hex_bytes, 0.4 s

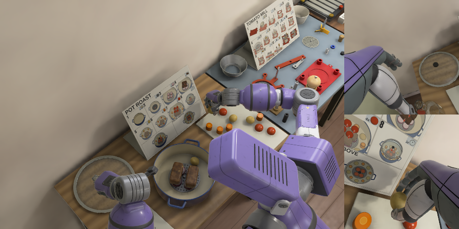R 169 1376 1022, 0 100 -1, -45 0 89, 33, tips 15 21 124, 24 70 126, 6 68 126, -10 41 59. L -182 1029 452, 0 100 0, 81 0 -59, 96, tips 15 12 123, 23 -106 124, 6 -106 125, -10 -40 67. Base. Camera 2196, -1 81 58, 100 1 0

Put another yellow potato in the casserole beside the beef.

8D37C87717F77EF80FCE48008008007FA7F08038017F27FE7FF80B7F1800800800800800800000800800800800800800800800800800800800800800800
